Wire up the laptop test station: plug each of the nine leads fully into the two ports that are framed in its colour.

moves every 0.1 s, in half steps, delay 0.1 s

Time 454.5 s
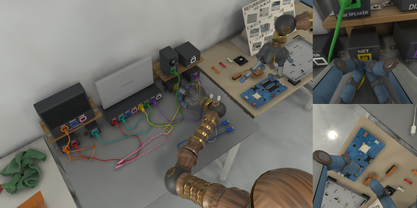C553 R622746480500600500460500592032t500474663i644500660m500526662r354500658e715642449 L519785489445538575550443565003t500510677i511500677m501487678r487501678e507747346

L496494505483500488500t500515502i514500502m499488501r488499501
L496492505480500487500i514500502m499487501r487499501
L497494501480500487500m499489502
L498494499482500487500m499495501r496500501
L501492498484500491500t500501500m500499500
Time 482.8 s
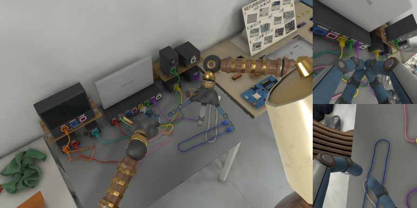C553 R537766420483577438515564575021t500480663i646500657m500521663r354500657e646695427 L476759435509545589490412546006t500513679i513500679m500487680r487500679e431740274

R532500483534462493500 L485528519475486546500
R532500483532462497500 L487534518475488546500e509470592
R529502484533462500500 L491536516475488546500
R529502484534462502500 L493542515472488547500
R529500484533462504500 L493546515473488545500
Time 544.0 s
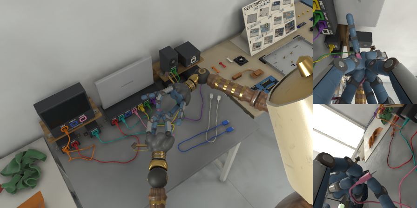C553 R489751432423509436524596484020t500480663i641500662m500519662r363500665e624735411 L492749423506491599423437499006t500513679i513500679m500487679r487500679e487773250

R498498495i503500497r495500496
Rr495500496
R496498494i501500499r495500496
R496498494r495500496
R496498494
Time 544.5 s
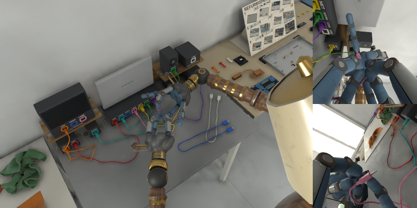C553 R489751432423509436524596484020t500480663i646500658m500519662r357500660e623735411 L492749423506491599423437499006t500513679i513500679m500487679r487500679e487773250

hold
Rr498500498
hold
Rt500501500m500499500r498500498
R501500498t500505500m500496500
R501502498
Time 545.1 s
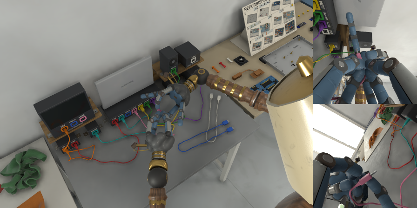C553 R488751432423509436524596484019t500481662i646500658m500519662r356500660e623735411 L492749423506491599423437499006t500513679i513500679m500487679r487500679e487773250

Rt500505500m500495500
Rt500505500m500495500
Rt500505500m500495500
Rt500500499m500499499
Rt500504496i496500503m500492493r500500499
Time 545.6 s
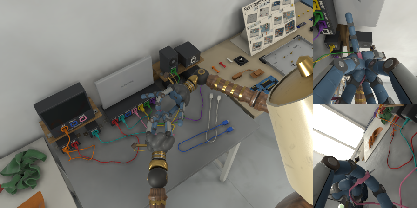C553 R488751432423509436524596484007t500487663i646500658m500514664r357500660e623735411 L492749423506491599423437499006t500513679i513500679m500487679r487500679e487773250

Rt500508493i493500506m500486488r503500503
Rt500510492i492500506m500484487r507500505
Ri492500506r507500505
Rt500510493i492500506r508500506
Ri492500505m500485489r508500505
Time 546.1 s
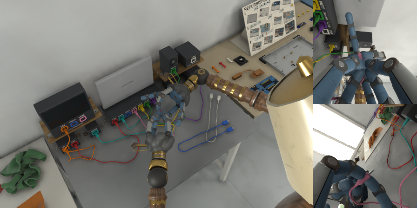C553 R488751432423509436524596484004t500488661i636500665m500512661r365500666e623735411 L492749423506491599423437499006t500513679i513500679m500487679r487500679e487773250

Ri492500505r508500505 Lt500501500i501500500m500500499r500500499
Ri492500505r507500504 Lt500506500i506500500m500494500r494500500
Ri492500505r508500504 Lt500509500i509500500m500491500r491500500
Ri491500505r507500504 Lt500508500
Ri491500504r506500503
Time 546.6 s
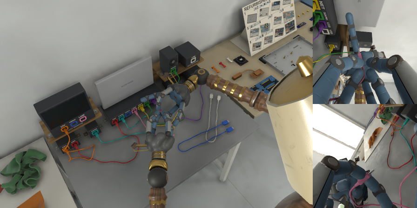C553 R488751432423509436524596484004t500489662i624500673m500512661r377500674e623735411 L492749423506491599423437499019t500519679i519500679m500481679r481500679e487773250

Ri493500503r505500502
hold
Rr503500501
hold
L501500498495496498500
L502498501488492492500e549510513
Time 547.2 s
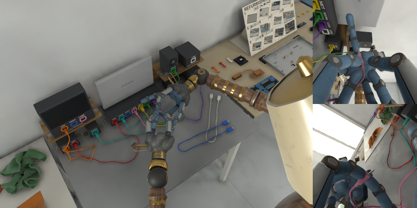C553 R488751432423509436524596484004t500489662i616500676m500512661r384500677e623735411 L492749423506491599423437499025t500522679i522500679m500478679r478500679e487773250

L503494503483488488500e550510520
L505496504481488489500
L502496505483488490500e532506527
L500496504483486490500
L501498503481486489500e525502533
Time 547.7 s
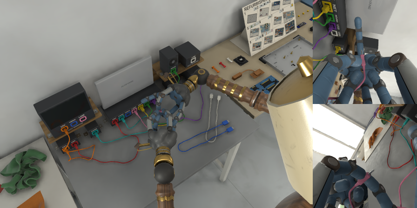C553 R489751432423509436524596484004t500489662i616500676m500512661r384500677e623735411 L492749425495508600416445500025t500522679i522500679m500478679r478500679e500775256

R500498496 L501496503482488487500
L502496501488492492500
L501498498495496498500
hold
L499498497
